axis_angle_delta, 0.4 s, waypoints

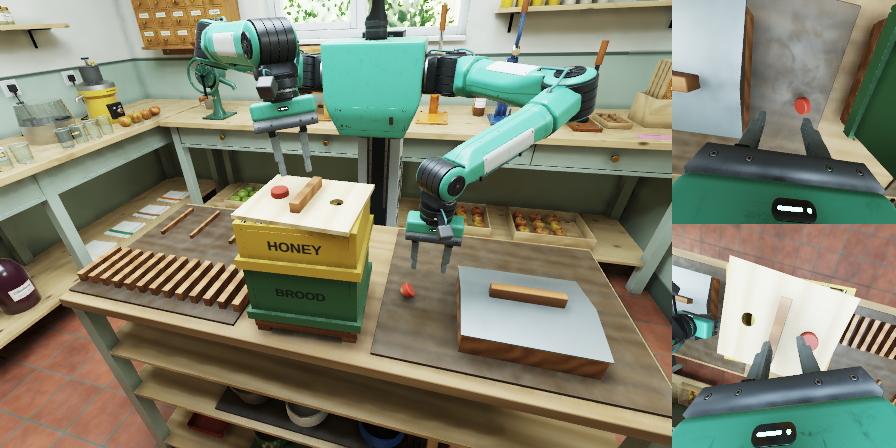R 728 -27 351, 10 15 -98, 43 -90 -9, 36. L 657 238 112, 0 0 -100, 0 -100 0, 52. Camera 1273 218 587, -81 -25 -52, -28 96 -4

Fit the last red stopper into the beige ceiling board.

right position: 0.0 1.0 0.0; rotation: -0.21 0.26 -0.94 15.4
left position: 0.0 0.0 0.0
